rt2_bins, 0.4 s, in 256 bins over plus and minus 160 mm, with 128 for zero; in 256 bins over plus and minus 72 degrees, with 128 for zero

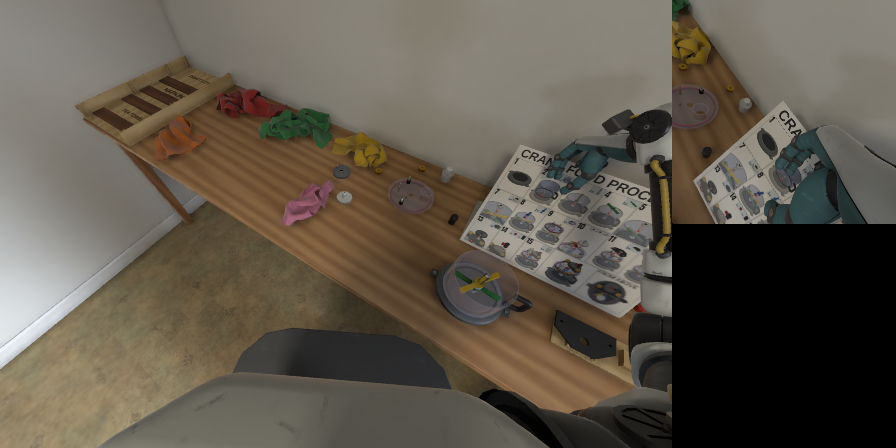R 492 -468 274, -10 11 -99, 99 -6 -10, 35, tips 15 22 124, 23 72 125, 6 72 125, -10 40 66, -21 39 60. Base. Head 4 56. Camera 62 -1 687, 56 4 -83, 7 -100 0

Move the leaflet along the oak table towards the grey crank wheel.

0 140 69 157 124 135 105 161 128 128 128 128 128 128 128 128 128 128 128 128 128 128 128 128 128 128 128 128
